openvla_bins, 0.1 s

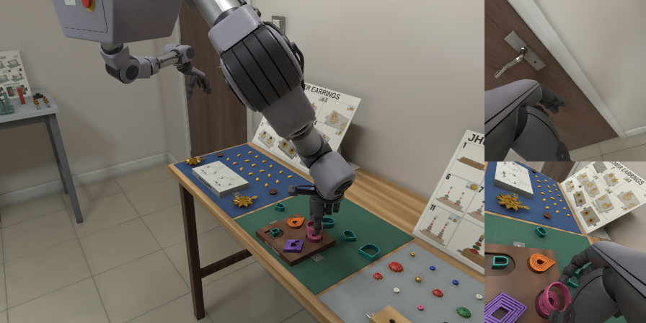R 188 157 926, 2 90 44, 13 -44 89, 22, tips 15 21 124, 23 73 125, 5 44 70, -11 40 62, -27 38 56. L -197 -309 1679, 3 90 44, -67 34 -66, 96, tips 15 12 123, 26 -105 124, 5 -106 125, -16 -106 122, -40 -102 103. Base. Camera 614, -3 -90 -44

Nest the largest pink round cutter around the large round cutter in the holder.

128 130 129 129 128 128 20 128 128 128 128 128 128 128 128 128 128 128 128 128 128 128 128 128 128 128 128 128 255 128 128 128 128 128 128 128 128 128 128 128 128 128 128 128 128 128 128
